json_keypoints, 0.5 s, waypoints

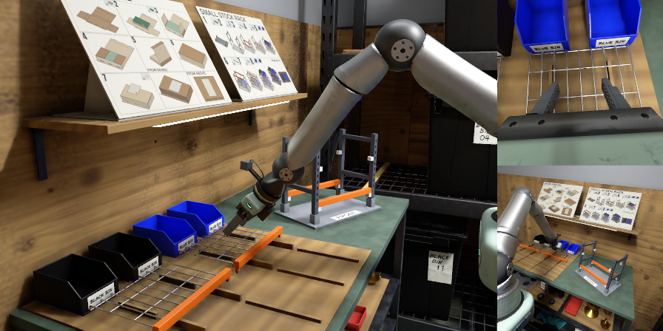R 704 143 912, 65 0 -76, 0 -100 0, 69. Base. Camera 176 1080 1319, 45 -86 -22, -89 -46 0
{"arm": {"points": [625.8, 143.0, 1003.1, 704.1, 187.2, 912.2, 704.5, 98.6, 912.6]}, "base": [0.0, 0.0, 0.000]}

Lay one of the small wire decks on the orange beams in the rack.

{"arm": {"points": [651.2, 142.7, 957.7, 729.7, 187.3, 866.9, 730.1, 98.2, 867.2]}}
